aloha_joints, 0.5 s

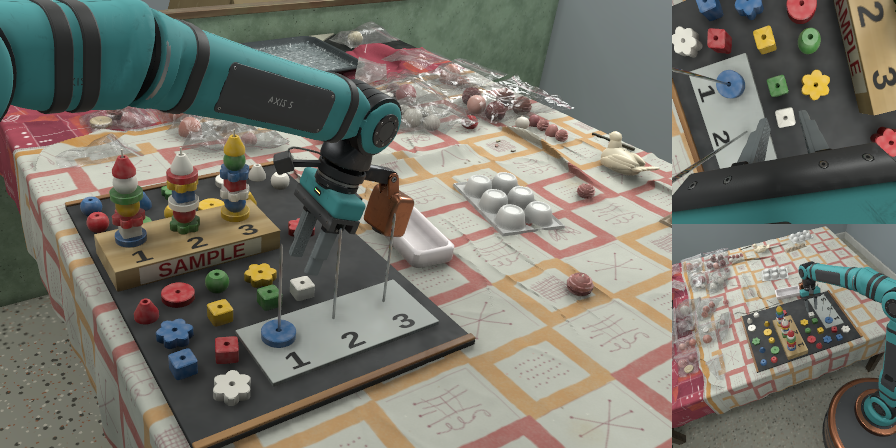R joints -27 12 102 6 86 16, 602 296 75, -34 -5 -94, -16 99 0, 41. Camera 337 -487 636, 31 80 -52, 94 -33 7
[-0.463, 0.202, 1.773, 0.104, 1.496, 0.279, 0.38]

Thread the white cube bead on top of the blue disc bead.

[-0.463, 0.208, 1.788, 0.105, 1.471, 0.277, 0.38]
